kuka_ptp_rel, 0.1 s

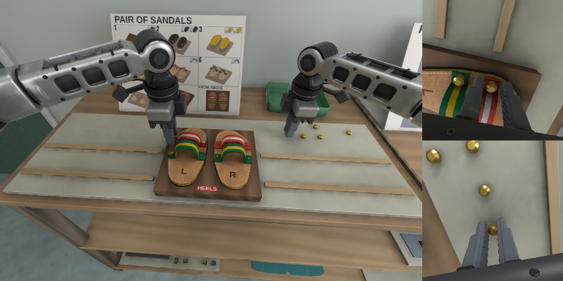R joints 78 32 -81 70 80 -89 -51, 548 -202 37, 0 0 -100, -100 2 0, 13. L joints 80 32 -80 93 82 -95 -30, 470 123 77, 0 0 -100, 100 0 0, 24. Torso joints 351. Base. Head 3 46. Camera 121 4 425, 69 4 -72, 5 -100 0

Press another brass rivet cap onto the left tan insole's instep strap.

R: PTP_REL {A1 2.02, A2 0.08, A3 -0.11, A4 1.19, A5 1.35, A6 -1.63, A7 1.16}
R: GRIP(0.2)
L: PTP_REL {A1 0.80, A2 0.91, A3 0.59, A4 1.09, A5 0.93, A6 -0.98, A7 0.21}
SET_torso({t1 0.9})
